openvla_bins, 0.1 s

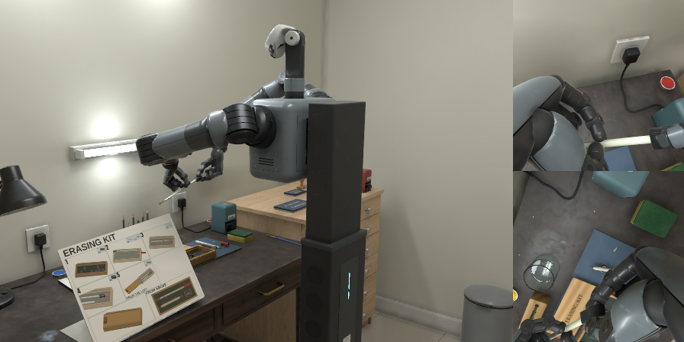R -234 24 2086, -68 53 -51, 39 85 36, 0, tips 15 37 124, 24 57 124, 6 45 63, -14 43 56. L -287 68 2054, 63 69 36, 71 -32 -63, 0, tips 16 -37 108, 24 -52 110, 6 -45 65, -13 -42 58. Base. Camera 696, 0 -98 -19

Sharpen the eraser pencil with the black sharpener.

128 127 128 129 127 129 0 128 126 128 128 129 128 128 128 128 128 128 128 128 128 128 128 128 128 0 128 127 127 128 128 128 128 128 128 128 128 127 128 128 128
